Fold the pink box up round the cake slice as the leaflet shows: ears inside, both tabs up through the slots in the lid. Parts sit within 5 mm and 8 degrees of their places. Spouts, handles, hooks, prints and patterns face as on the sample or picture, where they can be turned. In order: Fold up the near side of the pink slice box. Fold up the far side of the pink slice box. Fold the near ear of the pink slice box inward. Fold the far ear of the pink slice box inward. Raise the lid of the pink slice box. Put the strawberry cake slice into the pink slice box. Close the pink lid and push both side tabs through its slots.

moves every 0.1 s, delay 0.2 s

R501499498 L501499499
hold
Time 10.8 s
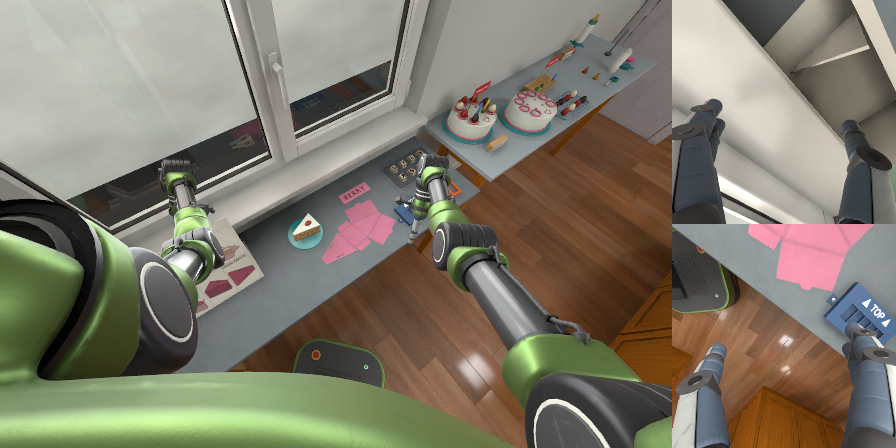C561 R570710365500600500522500598126t500425646i512574647m488574647e565624301 L377711362500600500479500402126t500575645i512426647m488426647e421638304

hold
hold
L501498498
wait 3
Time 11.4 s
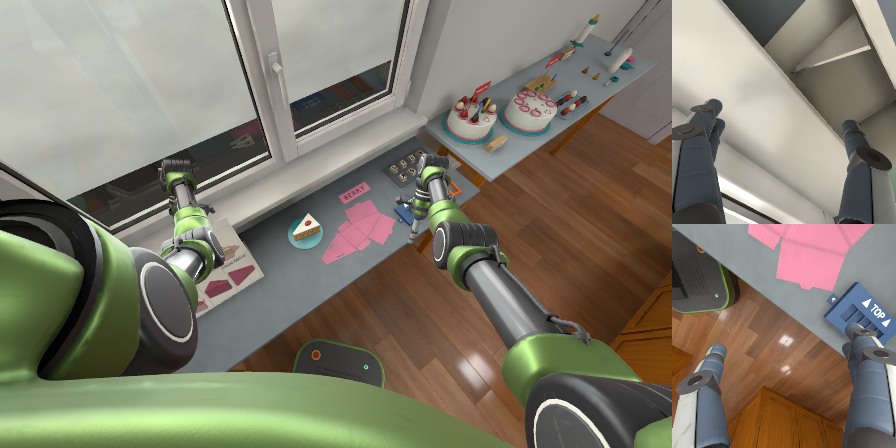C561 R570710365500600500522500598126t500425646i512574647m488574647e565624301 L377711362500600500479500402126t500575645i512426647m488426647e421638304

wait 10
R500499499501499500500t500501500i500499500m500499500 L500498500501501500500t500499500i500501500m500501500
R501502505506497500500t500509500i500491500m500491500 L498494507506505501500t500491500i500509500m500509500
R500506510512492500500t500512500i500488500m500488500 L496488514510511502500t500488500i500512500m500512500
R497508507513483501500t500511500i500489500m500489500 L501475518513518501500t500489500i500511500m500511500
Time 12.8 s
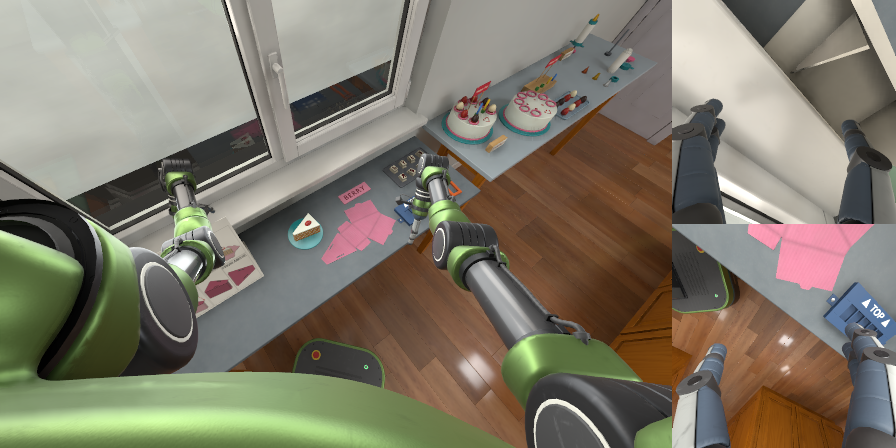C561 R570711365500600500521500598126t500426646i512573647m488573647e565624301 L377710363500600500478500402126t500575646i512427647m488427647e421638304

R492510498512473502500t500510499i500490499m500490499 L509463519512525498500t500489500i500511500m500511500
R487509490510464502500t500511500i500489500m500489500 L522451518512532497500t500489500i500511500m500511500
R483509483509457502500t500511500i500489500m500489500 L533446517511538497500t500489500i500511500m500511500
R481508479508454501500t500512500i500488500m500488500 L546449514510540497500t500489500i500511500m500511500
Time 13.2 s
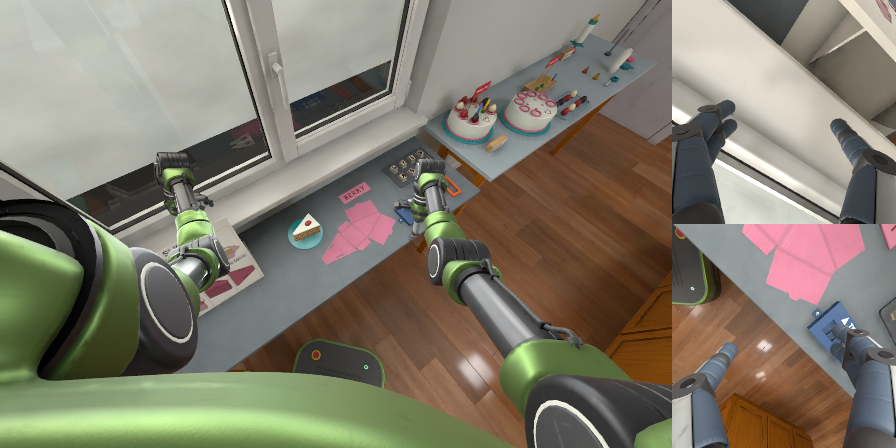C561 R568714368497599514499486599101t500440646i512558647m488558647e563631295 L378702369502599514457514411102t500560646i512441647m488441647e424641301

R481506476508452500500t500511498i500489497m500489497 L556457513509540497500t500489498i500511497m500511497
R481504474508452500500t500511494i500489493m500489493 L565469511508539497500t500489494i500511493m500511493
R481502472508452499500t500512488i500488487m500488487 L570480509507538497500t500488489i500512488m500512488
R481501471508452498500t500512485i500488486m500488486 L572492505507536496500t500487485i500513486m500513486
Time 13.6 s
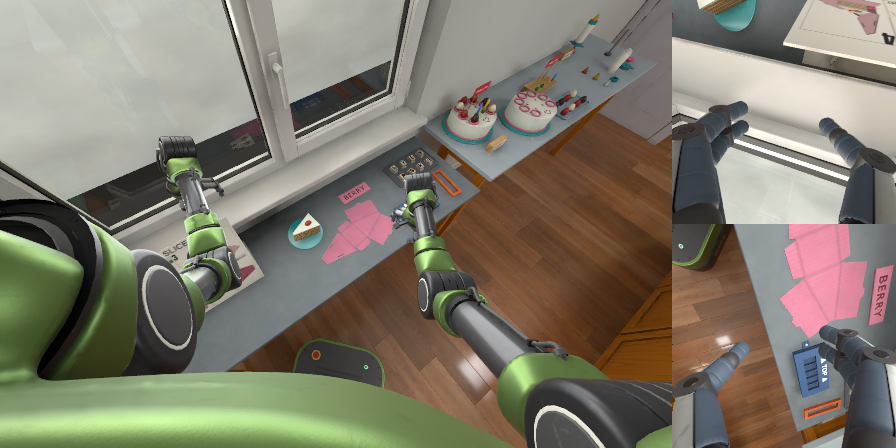C561 R561716362486597520448476582073t500454645i512544646m488544646e558642282 L394685376515596522422525443075t500547645i512455646m488455646e431646296

R481500471508452497500t500511489i500489490m500489490 L573501501506535495500t500489489i500511490m500511490
R481499471509453496500t500511494i500489495m500489495 L573509496506534495500t500489494i500511495m500511495
R482498472509453495500t500510498i500490499m500490499 L572514491506533495500t500490498i500510499m500510499
R482497472509453494500t500513500i500488500m500488500 L569519485507533495500t500488499i500513499m500513499
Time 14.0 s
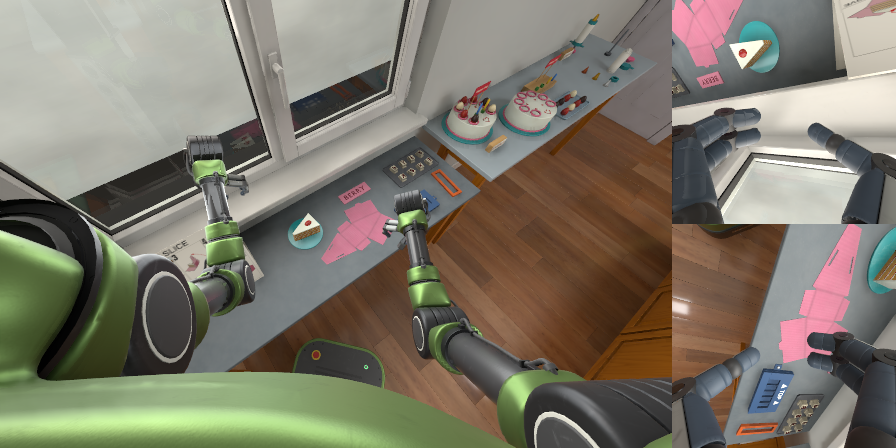C561 R554717352477596518412472538044t500468630i512530631m488530631e555651265 L419683378528594520407532483044t500532631i512470631m488470631e439650290

R481496472510453492500t500503499i500499499m500499499 L567522480508534495500t500497498i500502499m500502499
R480496471510454491500t500508496i500494497m500494497 L565525474509534495500t500491495i500506497m500506497
R479495470510454490500t500505500i500495500m500495500 L563526470509535495500t500495500i500505500m500505500
R478494470510454489500t500508497i500494498m500494498 L561526467510536496500t500497501i500504500m500504500
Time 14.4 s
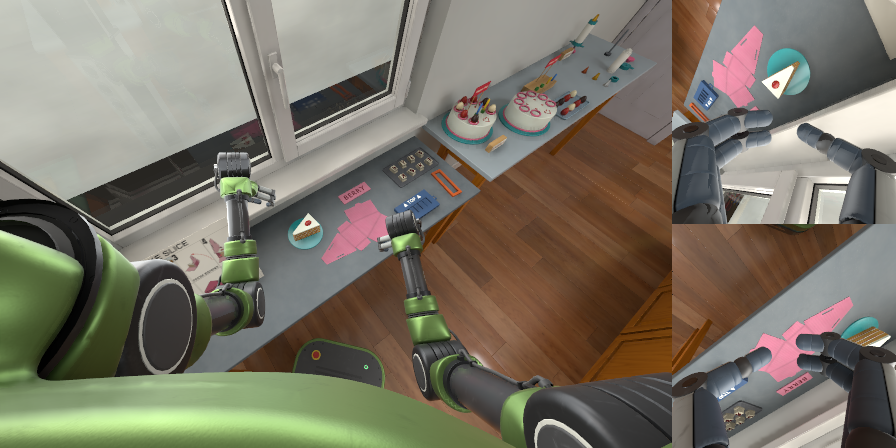C561 R547716343476596515404479481025t500479629i512521630m488521630e554656248 L443689373540591513410536524025t500522629i512480630m488480630e445654280

R477494469510454488500t500500502i500499501m500499501 L560526466510537497500t500498502i500503501m500503501
R476495468510455487500t500502499i500498499m500498499 L561525467511538497500t500495498i500504499m500504499
R476495467509455486500t500507496i500494498m500494498 L563524469511537497500t500498501i500501501m500501501
R475495467509456485500t500501500i500499500m500499500 L564522471511537497500t500496498i500503499m500503499
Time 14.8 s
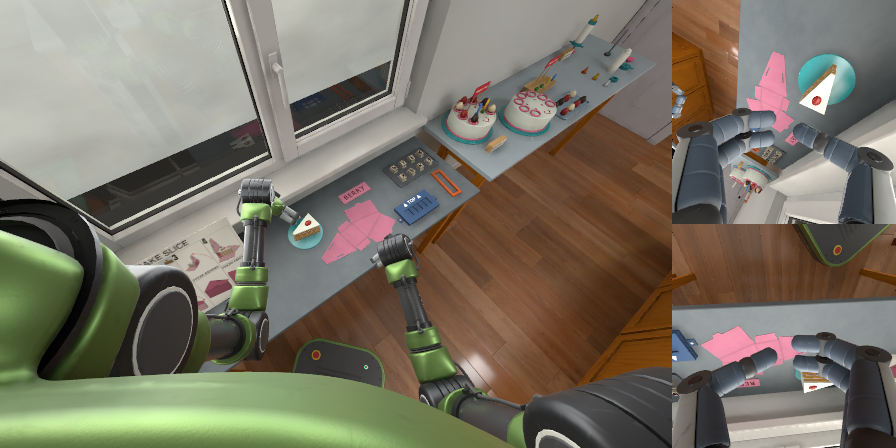C561 R540714333481597514428496431014t500484628i512516629m488516629e556658231 L465699362547588504431534564016t500517629i512484630m488484630e449657265

R476494467509457484500t500505498i500497499m500497499 L564521472510535497500t500502502i500499501m500499501
R478494469509460485500t500496503i500502502m500502502 L560519475509531497500
R481494472509465486500t500496503i500502502m500502502 L552516478507526498500
R486495479507474490500 L539512483505519498500
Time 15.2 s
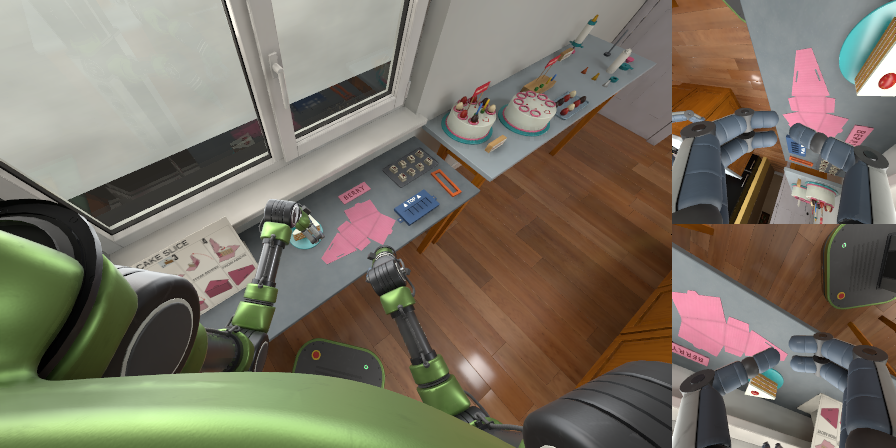C561 R531712322492598517473514405008t500488626i512513629m488513629e561657217 L487706352549587493466526590011t500515629i512486630m488486630e449658256

R490497486505482493500 L526508488504513498500
R495498493 L513504494502507499500
R497499496501496499500 L505501497
hold
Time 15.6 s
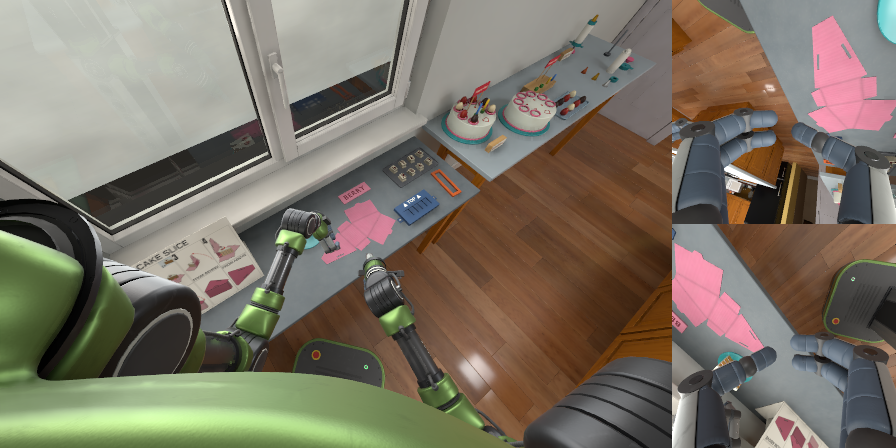C561 R527711316498597523506523403014t500484629i512515630m488515630e567655209 L500711346548587487488521597014t500516630i512485631m488485631e448658254

hold
hold
hold
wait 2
R500499498 L500499498
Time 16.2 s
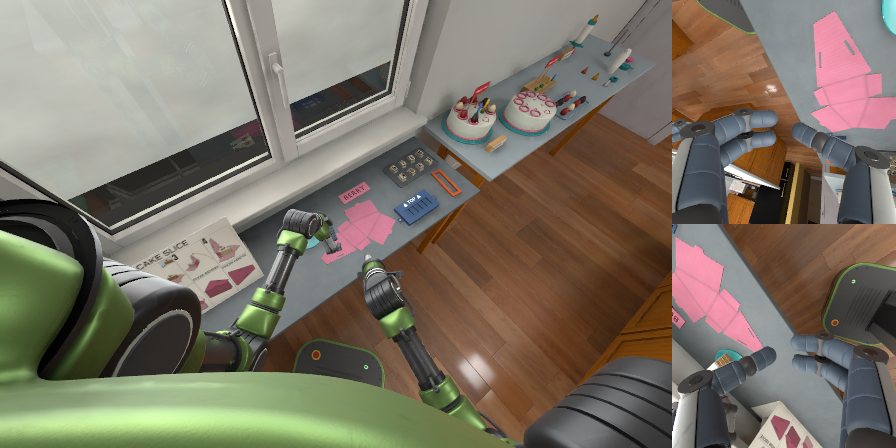C561 R526711316498597524507524403014t500484630i512515630m488515630e568654208 L501711346548587487489521597014t500516630i512485631m488485631e448658254

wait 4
B501497503
B504491508
L500499499 B507484514
B509478520
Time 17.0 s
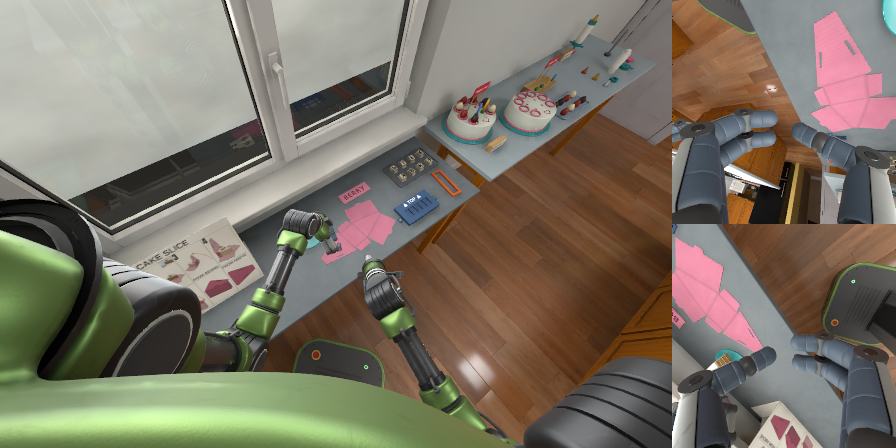C561 R526711315498597524507524403014t500484630i512515630m488515630e568654208 L501711346548587487489521597014t500516630i512485631m488485631e449658254

L503500500500500500500 B511472525
B514466530
B517460535
B520455540
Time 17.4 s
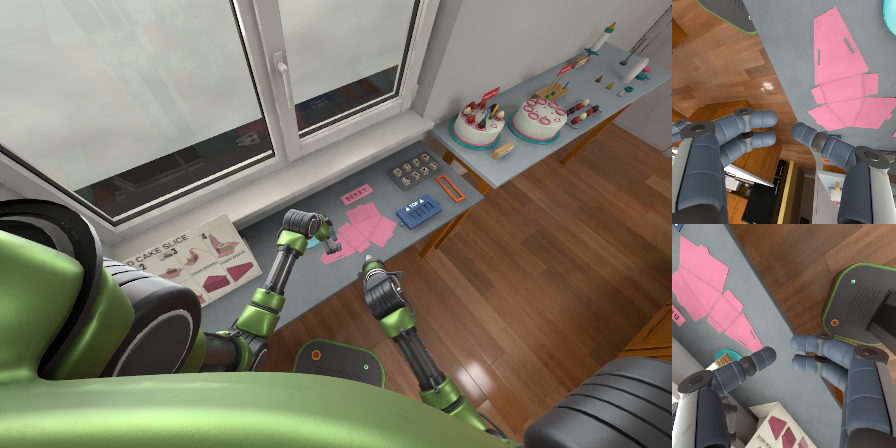C561 R527711315498597524507524403014t500484630i512515630m488515630e569654208 L501711346548587487490521597014t500516630i512485631m488485631e449658254

B522451545
B524448548
B525444551
B527440554
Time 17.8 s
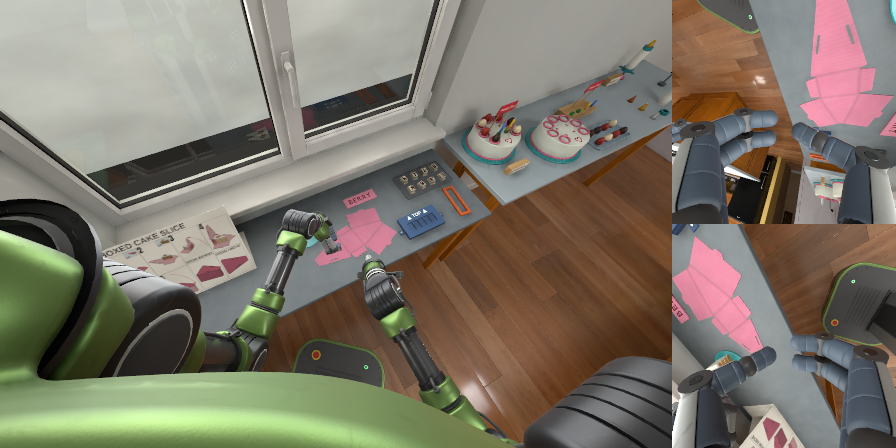C561 R527711316498597524507524403014t500484630i512515630m488515630e568654209 L501711346549586487490521597014t500516630i512485631m488485631e449658254

B528437557
B530436559
B530435560
B531434561
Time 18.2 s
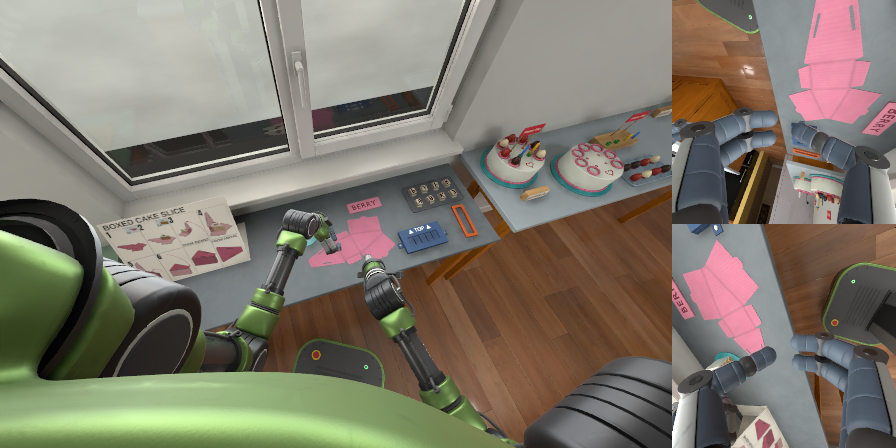C561 R527711316498597524507524403014t500484630i512515630m488515630e568654209 L501711346549586487490521597014t500516630i512485631m488485631e449658254

B531433561
B531433561
B530435560
B529437558
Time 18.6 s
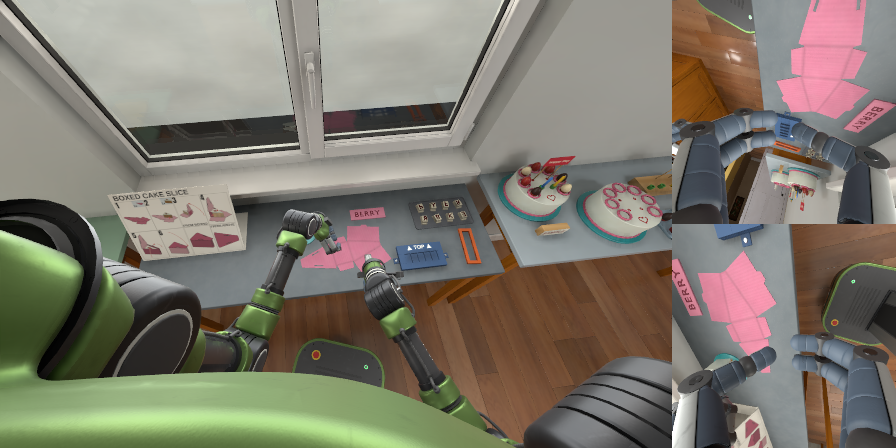C561 R526711316498597524507524403014t500484630i512515630m488515630e568654209 L501711346549586487490521597014t500516630i512485631m488485631e448658254

B528439556
B526441553
B525445550
B523449547
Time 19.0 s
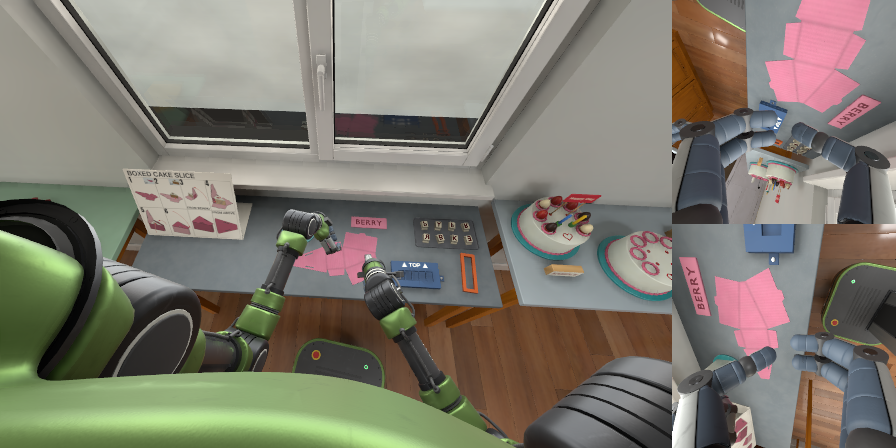C561 R526711316498597524507524403014t500484630i512515630m488515630e567654209 L500711346548587487489521597014t500516630i512485631m488485631e447658254

B521453543
B518457539
L498499499 B516463534
B513469528
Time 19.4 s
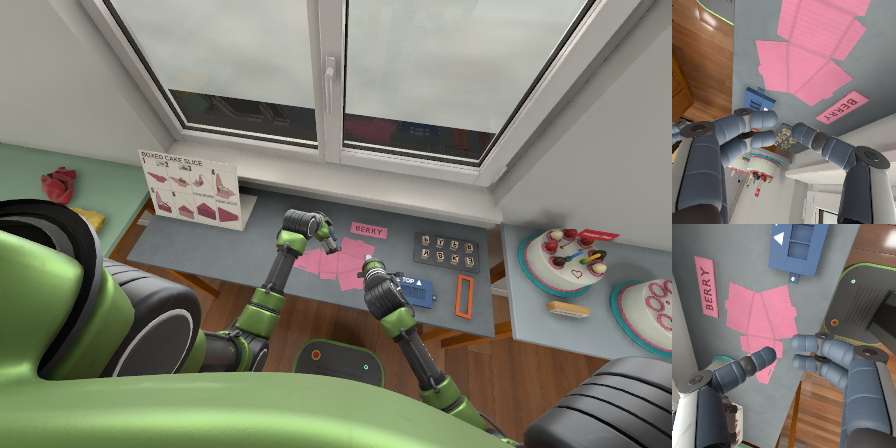C561 R526711315498597524507524403014t500484630i512515630m488515630e567654208 L500711346548587487489521597014t500516630i512485631m488485631e447658254

B511475523
B508480518
B505487512
B502493506
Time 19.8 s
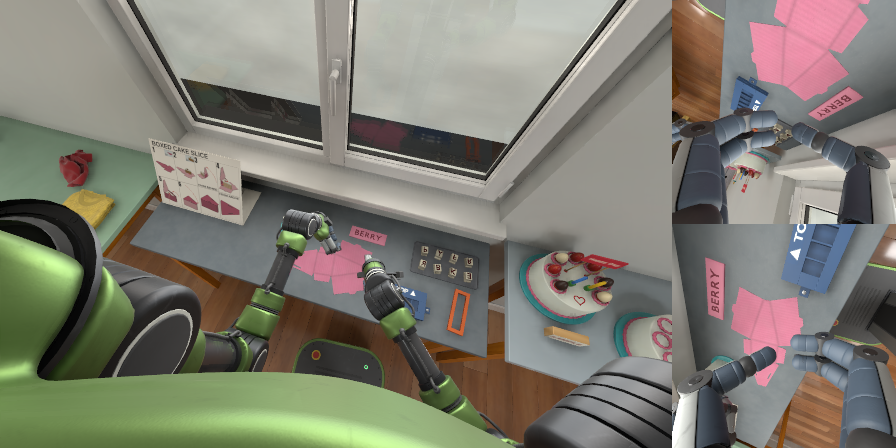C561 R526711315498597524507524403014t500484630i512515630m488515630e567654208 L500711346548587487489521597014t500516630i512485631m488485631e447658254

hold
hold
hold
hold
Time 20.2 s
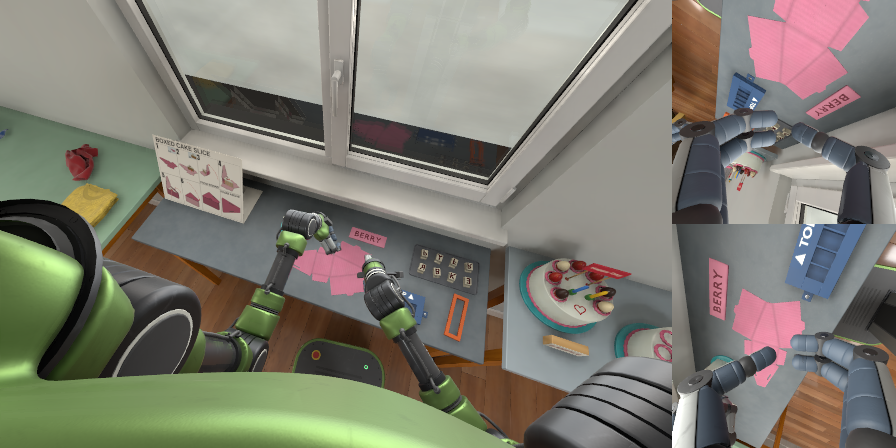C561 R526711315498597524507524403014t500484630i512515630m488515630e567654208 L500711345548587487489521597014t500516630i512485631m488485631e447658253

hold
hold
hold
hold
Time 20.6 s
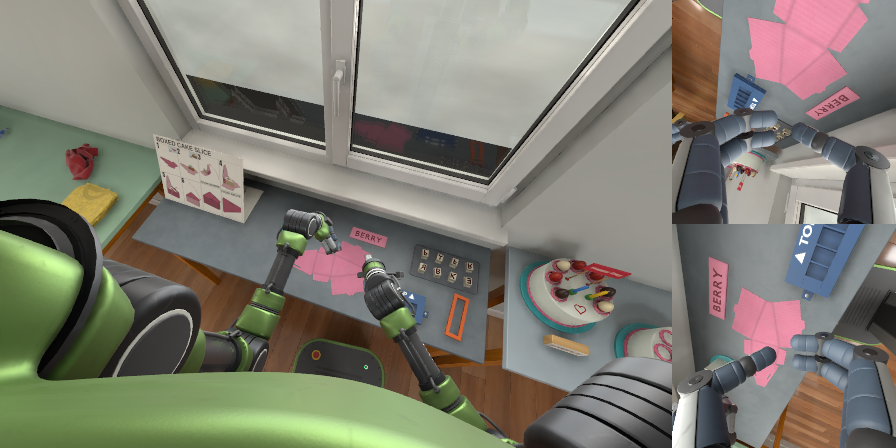C561 R526711315498597524507524403014t500484630i512515630m488515630e568654208 L501711346549586487490521597014t500516630i512485631m488485631e448658254

hold
R499500499 L499500499
R500505499e500506500 L500505499e500505500
R500513499e500514500 L500513499e500514500
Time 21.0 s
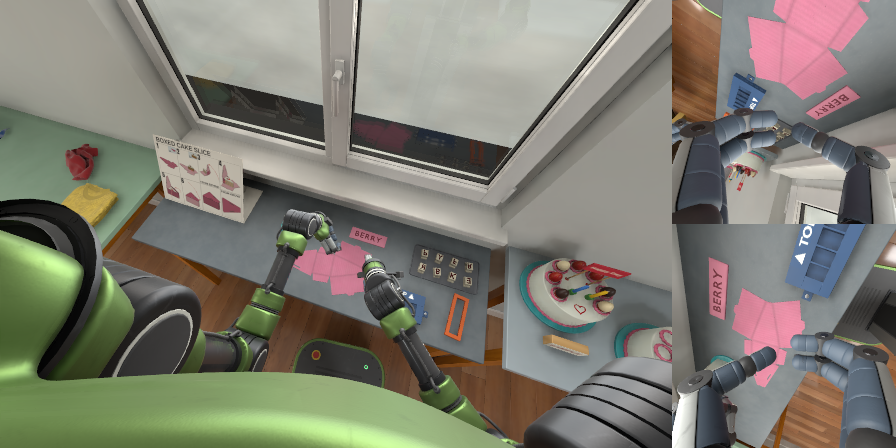C561 R526711315498597524507524403014t500484630i512515630m488515630e568654208 L501711346548586487490521597014t500516630i512485631m488485631e448658254

R500523499e500522500 L500523499e500522500
R500530499e500526500 L500529499e500526500
R500532499e500527501 L500531499e500527500
R500529499e500527500 L500529499e500527500
